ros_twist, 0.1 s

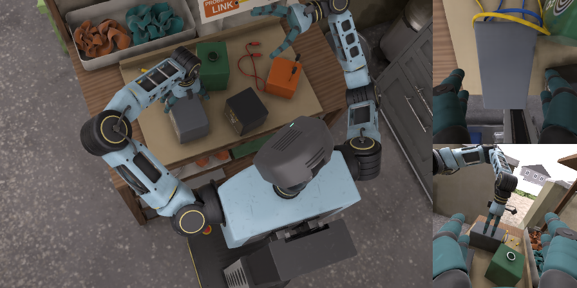R 493 -121 1229, -13 99 -11, 93 16 34, 112, tips 19 -66 131, 19 66 131, -19 66 131, -19 -66 131. L 445 131 1042, 0 0 -100, 5 -100 0, 112, tips 19 66 131, 19 -66 131, -19 -66 131, -19 66 131. Base. Camera -107 299 2285, 29 -16 -94, -31 -95 7

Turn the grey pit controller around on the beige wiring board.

right_twist: {linear: {x: 0.000, y: 0.000, z: 0.000}, angular: {x: 0.00, y: 0.00, z: 0.00}}
right_gripper: {position: 0.112}
right_thumb: {thumb_x: 0.000, thumb_y: 0.000, thumb_z: 0.000}
right_index: {index_x: 0.000, index_y: 0.000, index_z: 0.000}
right_middle: {middle_x: 0.000, middle_y: 0.000, middle_z: 0.000}
right_ring: {ring_x: 0.000, ring_y: 0.000, ring_z: 0.000}
left_twist: {linear: {x: 0.007, y: -0.004, z: -0.085}, angular: {x: 0.00, y: 0.00, z: 0.00}}
left_gripper: {position: 0.112}
left_thumb: {thumb_x: 0.000, thumb_y: 0.000, thumb_z: 0.000}
left_index: {index_x: 0.000, index_y: 0.000, index_z: 0.000}
left_middle: {middle_x: 0.000, middle_y: 0.000, middle_z: 0.000}
left_ring: {ring_x: 0.000, ring_y: 0.000, ring_z: 0.000}
cmd_vel: {linear: {x: 0.000, y: 0.000}, angular: {z: 0.00}}
